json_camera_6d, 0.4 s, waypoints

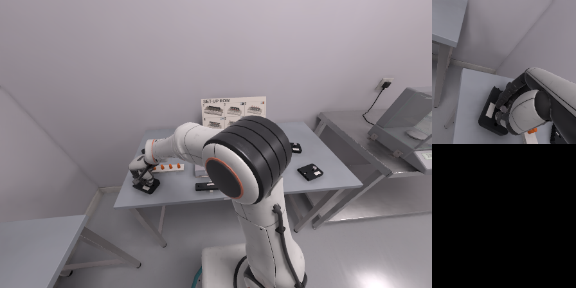R -341 188 743, 0 74 67, -90 -30 32, 5, tips 22 54 176, 34 81 177, 8 80 177, -14 58 84, -30 58 76. Base. Head -6 42. Camera 1500, 0 -74 -67
{"arm": {"position": [-0.341, 0.188, 0.743], "rotation": [-0.436, 0.606, -0.665, -0.900, -0.297, 0.320], "gripper": 0.005, "thumb": [0.022, 0.054, 0.176], "index": [0.034, 0.081, 0.177], "middle": [0.008, 0.080, 0.177], "ring": [-0.014, 0.058, 0.084], "little": [-0.030, 0.058, 0.076]}, "base": [0.000, 0.000, 0.000], "head": [-0.104, 0.733]}

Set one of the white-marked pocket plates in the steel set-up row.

{"arm": {"position": [-0.341, 0.186, 0.742], "rotation": [-0.436, 0.606, -0.665, -0.900, -0.296, 0.320], "gripper": 0.000, "thumb": [0.023, 0.068, 0.171], "index": [0.032, 0.072, 0.175], "middle": [0.008, 0.072, 0.173], "ring": [-0.015, 0.060, 0.080], "little": [-0.030, 0.059, 0.073]}, "base": [0.000, 0.000, 0.000], "head": [-0.104, 0.733]}
